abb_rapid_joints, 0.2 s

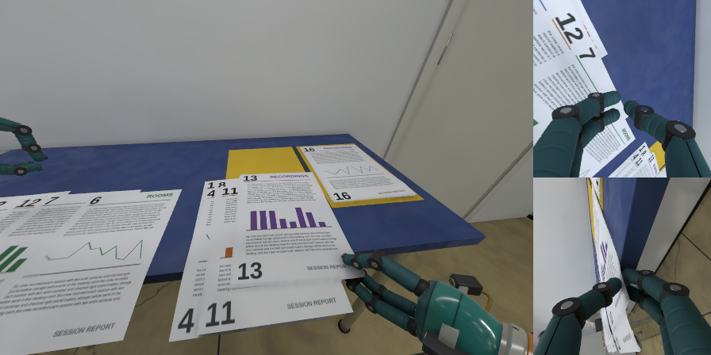R joints 36 64 -92 117 -73 -45 -58, 351 -141 753, 74 59 -31, -23 -20 -95, 0, tips 0 -9 146, 12 8 147, -12 9 147. L joints 31 88 -35 96 -89 44 -6, 501 463 868, 47 -18 -86, 82 -29 50, 3, tips 0 11 145, 12 -10 147, -12 -10 146. Torso joints 472. Base. Head 0 35. Camera 196 0 1040, 82 0 -57, 0 -100 0
T_ROB_R: MoveAbsJ [36.4,63.9,-91.9,116.8,-73.0,-44.7,-58.3], vmax, fine, tool0;
T_ROB_R: g_MoveTo 0.4;
T_ROB_R: Set_thumb [0.0,-9.0,145.9];
T_ROB_R: Set_index [11.5,8.1,147.1];
T_ROB_R: Set_middle [-11.5,8.9,146.9];
T_ROB_L: MoveAbsJ [31.1,88.2,-34.9,95.7,-89.1,43.9,-5.6], vmax, fine, tool0;
T_ROB_L: g_MoveTo 3.2;
T_ROB_L: Set_thumb [0.0,10.5,145.0];
T_ROB_L: Set_index [11.5,-9.9,146.8];
T_ROB_L: Set_middle [-11.5,-9.6,146.4];
Set_torso [471.9];
Set_base [0.0,0.0,0.0];
Set_head [0.0,35.0];

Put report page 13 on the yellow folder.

T_ROB_R: MoveAbsJ [36.5,64.3,-91.8,117.4,-72.6,-44.6,-58.7], vmax, fine, tool0;
T_ROB_R: g_MoveTo 0.0;
T_ROB_R: Set_thumb [0.0,-3.0,145.9];
T_ROB_R: Set_index [11.5,2.1,147.1];
T_ROB_R: Set_middle [-11.5,2.9,146.9];
T_ROB_L: g_MoveTo 3.3;
T_ROB_L: Set_thumb [0.0,10.7,145.1];
T_ROB_L: Set_index [11.5,-10.1,147.0];
T_ROB_L: Set_middle [-11.5,-9.9,147.1];
Set_base [0.1,0.1,0.0];
